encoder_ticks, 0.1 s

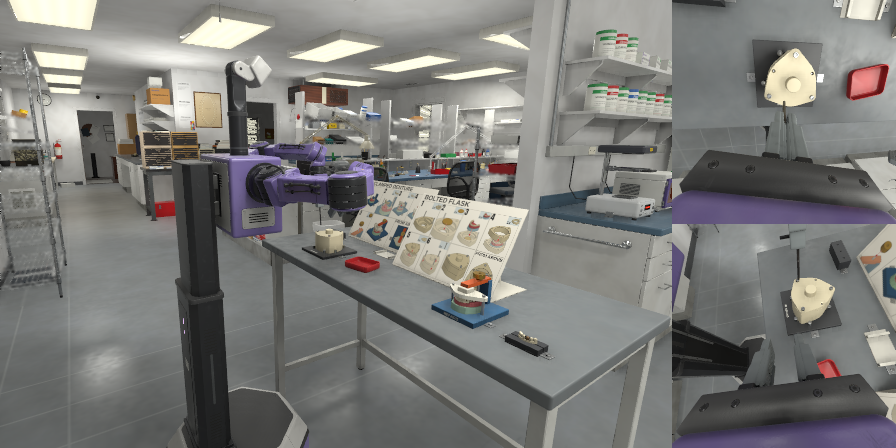R joints 111 84 73 137 106 66 -63, 353 -135 205, 0 70 -71, 100 0 0, 30. L joints 108 41 85 117 -42 -99 -82, 407 72 200, -1 -13 -99, -13 -98 13, 4. Torso joints 776. Base. Camera -401 -1299 471, 53 82 -22, 84 -54 1
3315,2998,2876,3609,3259,2802,1326,30,3273,2520,3013,3384,1565,917,1115,4,776,0,0,2048

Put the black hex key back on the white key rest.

3323,2864,2899,3530,3296,2760,1386,30,3199,2567,3087,3400,1521,1057,1067,0,776,0,0,2048
